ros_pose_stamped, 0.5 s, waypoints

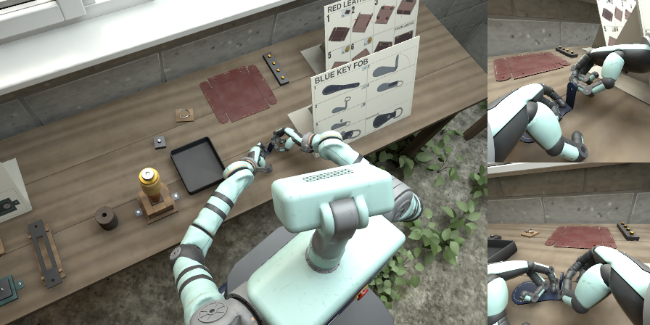R 424 -287 34, 29 68 -67, 92 -39 0, 0, tips 14 33 90, 16 43 91, 5 36 58. L 401 -256 6, -37 -61 -70, -88 48 4, 30, tips 13 -11 91, 12 -70 92, 5 -37 62. Base. Camera 83 270 1199, 27 -34 -90, -65 -76 9
right_pose: {position: {x: 0.4238, y: -0.2869, z: 0.0344}, orientation: {x: -0.764, y: -0.504, z: -0.335, w: 0.224}}
right_gripper: {position: 0.0000}
right_thumb: {thumb_x: 0.0143, thumb_y: 0.0333, thumb_z: 0.0896}
right_index: {index_x: 0.0164, index_y: 0.0426, index_z: 0.0910}
right_middle: {middle_x: 0.0055, middle_y: 0.0364, middle_z: 0.0575}
left_pose: {position: {x: 0.4006, y: -0.2564, z: 0.0063}, orientation: {x: 0.478, y: -0.788, z: 0.181, w: 0.344}}
left_gripper: {position: 0.0297}
left_thumb: {thumb_x: 0.0131, thumb_y: -0.0110, thumb_z: 0.0906}
left_index: {index_x: 0.0125, index_y: -0.0699, index_z: 0.0924}
left_middle: {middle_x: 0.0052, middle_y: -0.0367, middle_z: 0.0624}
base: {forward: 0.0000, left: 0.0000, turn_left: 0.000}

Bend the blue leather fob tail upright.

right_pose: {position: {x: 0.4241, y: -0.2870, z: 0.0343}, orientation: {x: -0.764, y: -0.504, z: -0.335, w: 0.224}}
right_gripper: {position: 0.0001}
right_thumb: {thumb_x: 0.0146, thumb_y: 0.0343, thumb_z: 0.0894}
right_index: {index_x: 0.0164, index_y: 0.0406, index_z: 0.0901}
right_middle: {middle_x: 0.0055, middle_y: 0.0364, middle_z: 0.0574}
left_pose: {position: {x: 0.4006, y: -0.2608, z: 0.0042}, orientation: {x: 0.478, y: -0.787, z: 0.178, w: 0.346}}
left_gripper: {position: 0.0295}
left_thumb: {thumb_x: 0.0130, thumb_y: -0.0111, thumb_z: 0.0910}
left_index: {index_x: 0.0129, index_y: -0.0686, index_z: 0.0918}
left_middle: {middle_x: 0.0054, middle_y: -0.0367, middle_z: 0.0630}
